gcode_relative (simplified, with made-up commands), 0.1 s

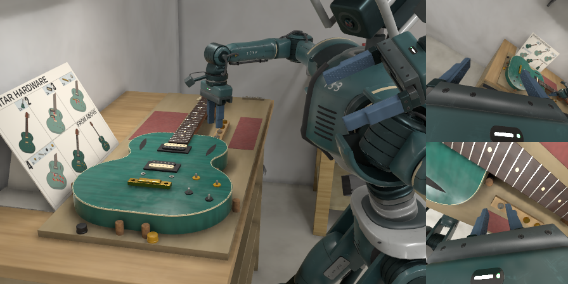R 362 -383 96, 2 2 -100, 54 -84 -1, 37. L 180 347 411, 89 -7 -46, 5 -97 24, 110. Base. Camera 357 994 616, 1 -92 -39, -100 -1 1

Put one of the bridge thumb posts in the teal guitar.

T1 G91 G1 X-1.7 Y-3.5 Z-5.5 A-0.2 B0.4 C0.1 S37.3
